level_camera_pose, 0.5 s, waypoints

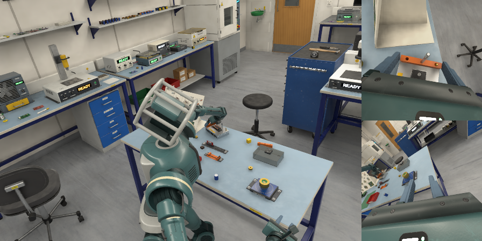R 317 910 685, 54 31 78, 72 32 -62, 36. L 126 1047 1741, -33 74 59, 88 1 48, 106. Base. Camera 1883, -6 50 87, 99 12 0
R579727421554531578572532438036 L531762685467574559588501548106 B500500500

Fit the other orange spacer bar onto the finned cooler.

R579727421553531579572532438036 L534750681467574559588501548106
